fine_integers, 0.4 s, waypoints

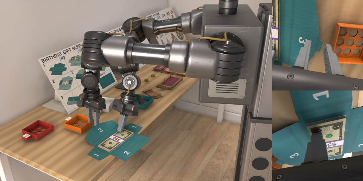R 452 37 22, 19 39 -90, -90 44 0, 0. L 568 49 59, 6 -3 -100, 90 -43 7, 26. Base. Camera 147 1102 736, 19 -88 -43, -98 -19 -4
45197,3694,2152,-14541,23238,3270,0,56774,4894,5887,26093,16431,502,2626,0,0,0

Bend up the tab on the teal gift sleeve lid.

45216,3707,1245,-14605,23316,3231,0,56577,4364,3360,26257,16530,388,2626,-1,0,-2
